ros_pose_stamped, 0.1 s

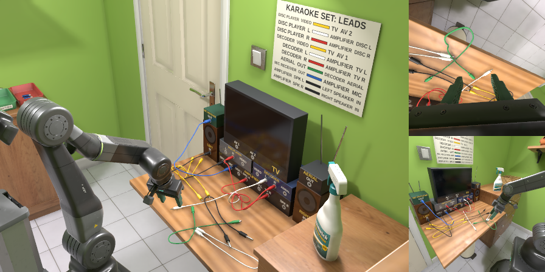R 371 -40 933, 36 12 -92, -31 95 0, 55. Base. Camera -393 -850 1822, 66 57 -49, 65 -76 -1
pose: {position: {x: 0.3706, y: -0.0403, z: 0.9333}, orientation: {x: -0.153, y: 0.969, z: 0.032, w: 0.191}}
gripper: {position: 0.0545}
base: {forward: 0.0000, left: 0.0000, turn_left: 0.000}

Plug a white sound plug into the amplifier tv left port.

pose: {position: {x: 0.3916, y: -0.0320, z: 0.9642}, orientation: {x: -0.303, y: 0.932, z: 0.063, w: 0.188}}
gripper: {position: 0.0455}
base: {forward: 0.0002, left: 0.0000, turn_left: 0.000}
